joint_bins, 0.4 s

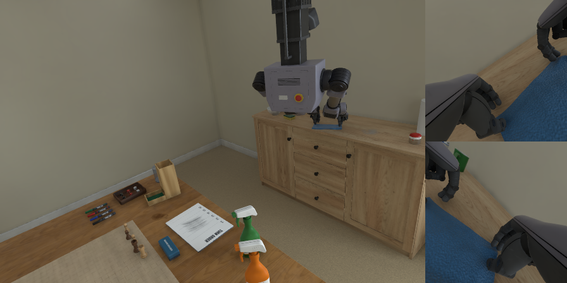R joints 37 -15 42 -17 -35 8, 693 -93 868, 13 3 -99, 98 11 13, 23, tips 15 28 124, 22 65 125, 5 66 125, -11 40 66, -27 38 59. L joints 38 -15 38 -18 -32 9, 701 91 868, 14 -3 -99, -98 12 -15, 26, tips 14 -25 124, 22 -65 126, 5 -66 125, -11 -40 66, -27 -38 60. Torso joints 554. Base. Camera -1476 -556 1737, 71 59 -39, 58 -80 -16

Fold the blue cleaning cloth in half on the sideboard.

134 129 119 127 131 131 43 128 133 127 128 126 128 128 124 127 128 127 128 128 127 128 144 130 98 124 142 138 49 129 125 128 128 129 128 128 130 128 128 128 128 128 128 128 128 128 128 128
